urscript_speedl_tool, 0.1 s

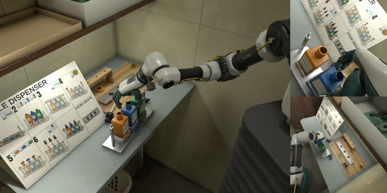R -68 675 772, -2 100 3, -100 -2 2, 61, tips 15 6 124, 24 82 125, 6 83 125, -10 41 61, -22 40 54. Base. Camera 808, 0 63 77, 100 0 0

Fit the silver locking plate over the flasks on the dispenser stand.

speedl(in_tool([0.000, 0.000, 0.000, 0.00, 0.00, 0.00]), a=5)
rq_move(99)
set_thumb([0.005, 0.027, 0.006])
set_index([0.000, 0.000, 0.000])
set_middle([0.000, 0.000, 0.000])
set_ring([0.000, 0.001, 0.018])
set_little([0.000, 0.000, 0.000])
set_base([0.000, 0.000, 0.00])
